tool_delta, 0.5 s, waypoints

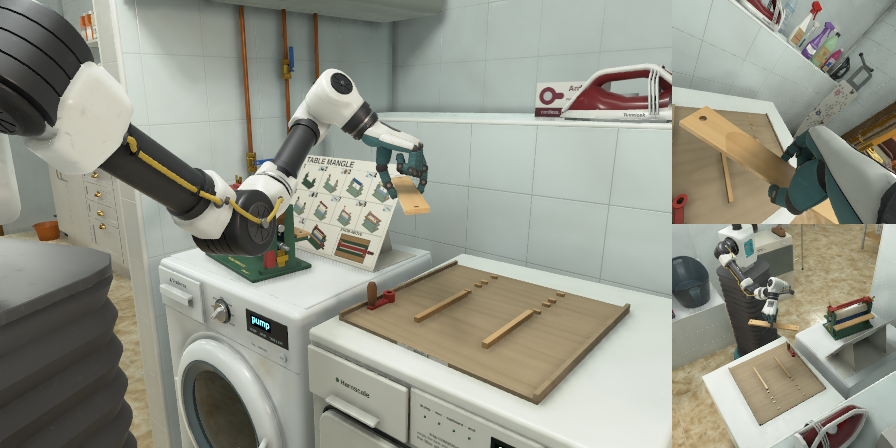R 130 176 907, 17 98 0, 98 -17 -3, 21, tips 15 21 124, 15 71 125, 6 45 63, -10 42 56, -22 42 51. Base. Camera 1306, -1 26 97, 100 2 0

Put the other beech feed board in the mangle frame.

R503498500500500500485t502518496i502483496m500500500r500500500l500500500 B519522615
